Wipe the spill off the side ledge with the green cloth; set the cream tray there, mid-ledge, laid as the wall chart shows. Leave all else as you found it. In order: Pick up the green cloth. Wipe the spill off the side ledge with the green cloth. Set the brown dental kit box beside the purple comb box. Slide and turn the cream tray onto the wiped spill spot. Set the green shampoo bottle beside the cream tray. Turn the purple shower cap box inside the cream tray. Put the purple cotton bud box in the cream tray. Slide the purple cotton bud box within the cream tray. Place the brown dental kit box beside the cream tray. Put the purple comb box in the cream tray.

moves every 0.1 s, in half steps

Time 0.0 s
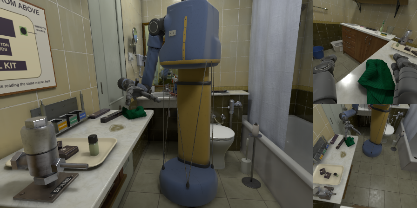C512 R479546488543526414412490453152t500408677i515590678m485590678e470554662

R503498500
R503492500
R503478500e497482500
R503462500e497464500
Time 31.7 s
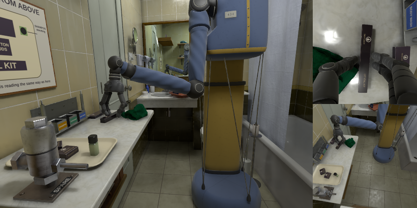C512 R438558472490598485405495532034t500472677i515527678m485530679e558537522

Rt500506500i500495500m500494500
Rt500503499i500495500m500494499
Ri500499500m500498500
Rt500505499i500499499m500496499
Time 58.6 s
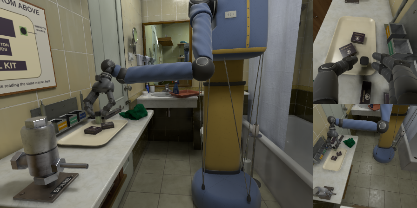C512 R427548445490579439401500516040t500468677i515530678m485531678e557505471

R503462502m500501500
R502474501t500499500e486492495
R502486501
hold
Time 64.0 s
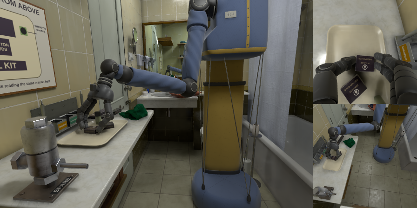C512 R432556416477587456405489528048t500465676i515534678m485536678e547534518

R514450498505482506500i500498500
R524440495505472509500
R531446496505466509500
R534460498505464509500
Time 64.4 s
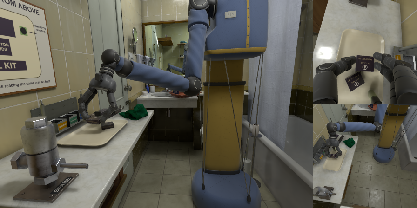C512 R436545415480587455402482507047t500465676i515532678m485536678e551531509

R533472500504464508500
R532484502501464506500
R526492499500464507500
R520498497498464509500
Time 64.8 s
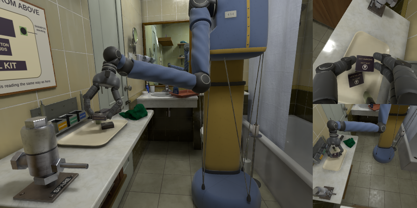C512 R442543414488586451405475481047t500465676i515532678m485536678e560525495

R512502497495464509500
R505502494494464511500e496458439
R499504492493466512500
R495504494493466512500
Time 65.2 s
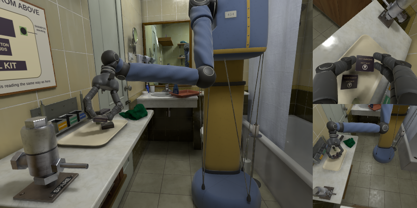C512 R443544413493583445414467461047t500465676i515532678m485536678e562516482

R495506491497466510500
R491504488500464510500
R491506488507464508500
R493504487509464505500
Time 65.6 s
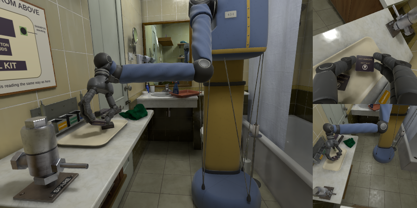C512 R441547409504583445433462437047t500465676i515532678m485536678e556507473

R491504488510464503500
R490502487512466501500
R491502485514466501500
R493502487514466498500
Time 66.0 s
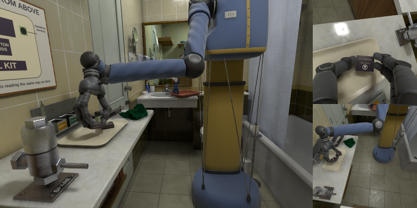C512 R439549406517588456452468418047t500465676i515532678m485536678e544501470

R493502487514466495500
R491500485512464494500e425486516
R493502487513466493500e425490523
R491502488513468493500e422484523
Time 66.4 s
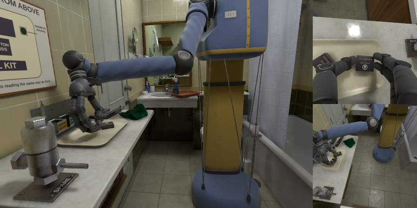C512 R437550403531591471474479406047t500465676i515532678m485536678e531497471

R493500490509472495500e432486523
R496500492505480494500t500503500e447494523
R502498497502490497500
hold
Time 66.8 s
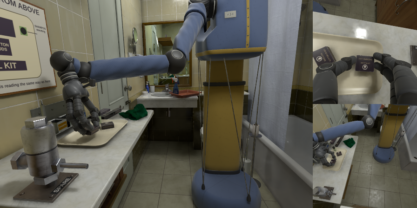C512 R436551402538590480485484402047t500465676i515532678m485536678e522495473

R503494502
Rt500502500i500501500m500497500
R500498503t500501500
R502502507501500496500i500502500m500498500e479502514
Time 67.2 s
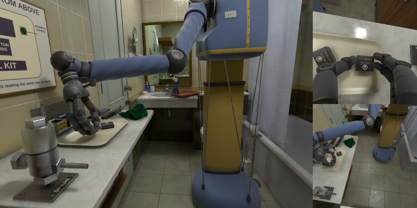C512 R436551402538590479485484402047t500465677i515533678m485536678e522495473

R501508511503500490500t500501500e474504518
R501516508503498490500
R502522504505498491500
R503518502503498492500
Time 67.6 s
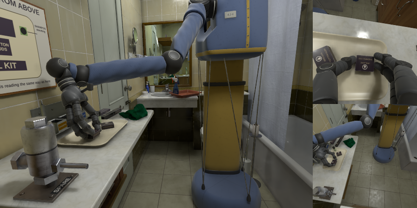C512 R436556403545588483485489402048t500464677i515534678m485536678e518495476

R503514502501500496500
hold
R504502501m500497499
Ri500499500m500496499
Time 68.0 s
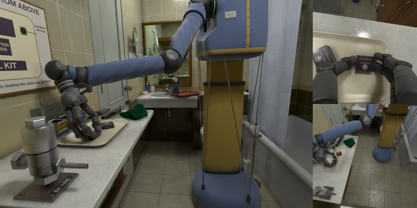C512 R436557404546587484485489402048t500465677i515534678m485536678e516495477

hold
Rm500497500
R504498501i500501500m500499500
Rt500499500m500501500
R504496501t500498500i500503500m500502500
R504494501t500496500i500504500m500504500
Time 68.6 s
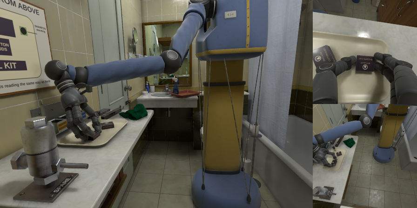C512 R436557403546587483485489402050t500464677i515535678m485538678e516495476

R504484501498500503500t500495500i500505500m500504500
R503472502497500508500t500493500i500505500
R505466504495502509500t500496500m500501500e516508499
R506466502497502508500e515512504
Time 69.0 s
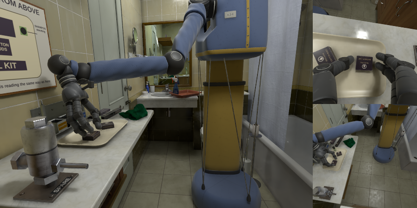C512 R436552404542589481484486402060t500458676i515540678m485541678e521496475

R504478501498500506500
hold
hold
R500496503
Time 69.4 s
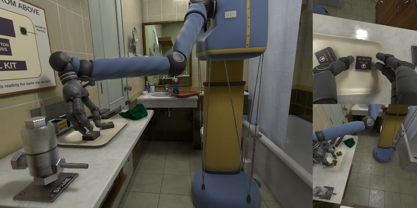C512 R436551403540589481485485402060t500458677i515540678m485541678e523497475

hold
R504494505495500506500
R505494506491500515500
R508492509486498525500
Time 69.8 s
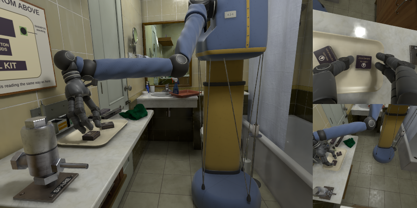C512 R436551404534591476487480403060t500458677i515540678m485541678e526500476

R510492510483496532500
R507492513483496535500
R506494515484496533500
R505494516486496535500
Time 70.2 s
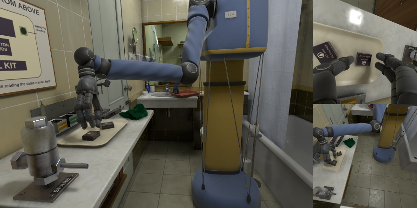C512 R436549406511593466497466406060t500458677i515540678m485541678e539510481

R505494519488496536500
R507492523489494537500
R508490529492492537500
R511490539496490535500
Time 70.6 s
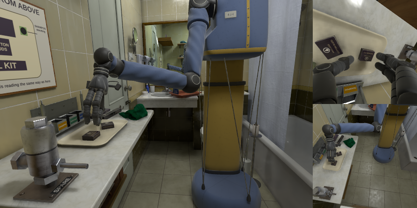C512 R437548411487591460511462408060t500458677i515540678m485541678e546524498

R510490546500490536500
R509494550502490534500
R509498554503488532500
R510500556505486529500
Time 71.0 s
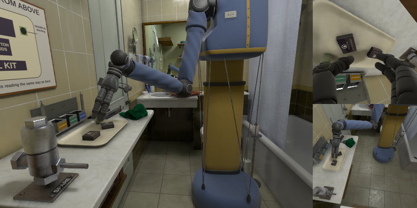C512 R439547421468586461528469409060t500458677i515540678m485541678e541536527

R512506557506484528500
R511510551506484525500
R508510542505486519500
R506506528505490514500
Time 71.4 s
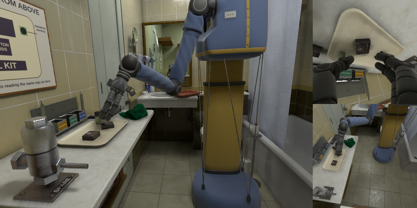C512 R441550431458582461542479411060t500458677i515540678m485541678e528538558

R503504512
hold
hold
hold
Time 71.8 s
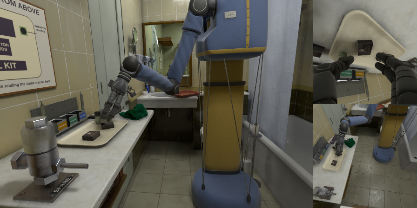C512 R441550432457582461543481412060t500458677i515540678m485541678e524537563

R506502502504500498500
R510510503508500496500
R509520502511500496500
R507528500511502496500
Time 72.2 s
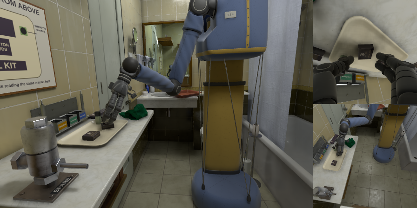C512 R442554432459585466542485411060t500458677i515540678m485541678e527538559

R503524500508502496500
R502516501505500496500
R503508502
R503504502
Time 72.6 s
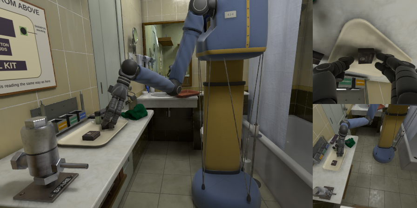C512 R442557432460587469542487410060t500458676i515540678m485541678e527538556

hold
hold
R502500501t500508500i500492500m500491500
R502500501498502499500t500501500i500499500m500499500
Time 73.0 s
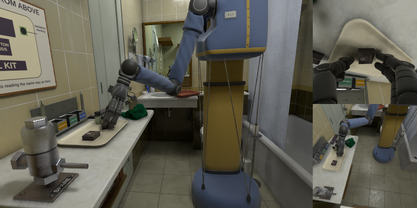C512 R442557432460587470542488410054t500461676i515537678m485537678e527537556

Rt500504500i500497500m500497500
Rt500504500i500497500m500497500
R503498502
hold
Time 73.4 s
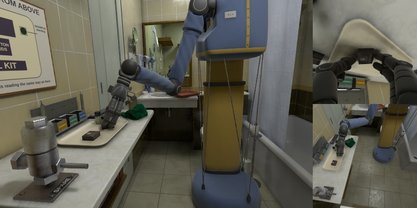C512 R442557432460587470541488410047t500465676i515534678m485534678e527537556

Rt500504500i500497500m500497500
Rm500497499
Rt500504499i500497499m500497499
R503496502i500497500m500497500
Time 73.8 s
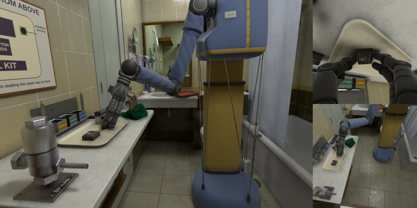C512 R442558432461587470541487410041t500468676i515532677m485531677e527538556

R508484503502496501500t500503500m500498500
R514468505506492502500
R531454509514486505500i500497500m500499500
R546444513520478507500t500503500i500496500m500498500
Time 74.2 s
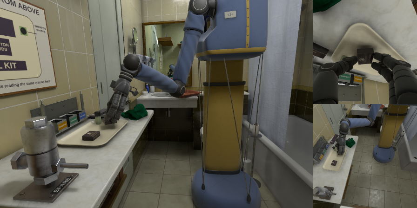C512 R447551433461588472549494413039t500469676i515532678m485530678e533539550

R547448514524470505500i500496499
R543456510523468503500i500496499m500498500e584498401
R532466504518466499500t500504499i500495499m500498500
R520476500515464497500
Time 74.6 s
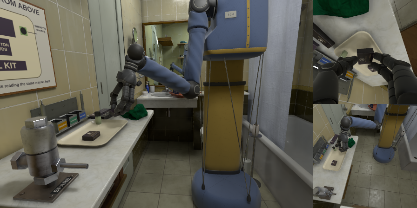C512 R454543435466591475569506428037t500470676i515531678m485527678e553539529

R511488496512462494500
R502494491506464492500
R493500487500464493500t500503499
R487506485495462496500i500496499
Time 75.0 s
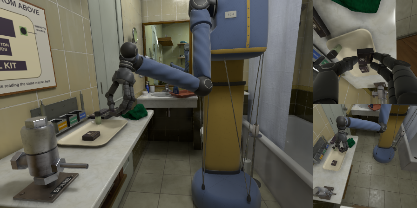C512 R453543432479593469587503450037t500470676i515531678m485527678e565531506

R477512480491462498500t500502500
R467516477488464499500m500501500
R455522473486466499500
R446528471483470499500
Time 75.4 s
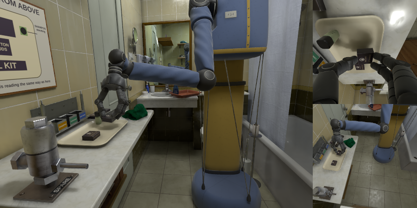C512 R445548426491589456597498476038t500469677i515531678m485527678e564521488

R454522477487480500500
R469512488492490501500
R485502496t500502499i500497499
hold
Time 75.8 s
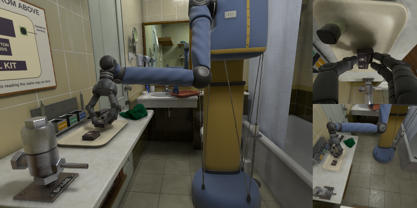C512 R439551423494587450598497483038t500469677i515531678m485528678e557516483

hold
Rt500503499i500496499
R500498500
R495502496499504494500
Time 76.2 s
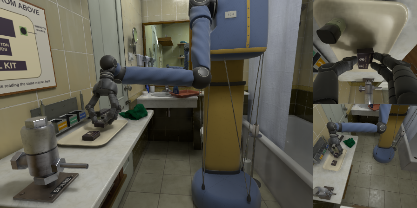C512 R439551423494587451598497482038t500469676i515531678m485528678e557517484

R493506492499508489500
R495514491499510489500
R496522495500506490500
R497520500499502494500
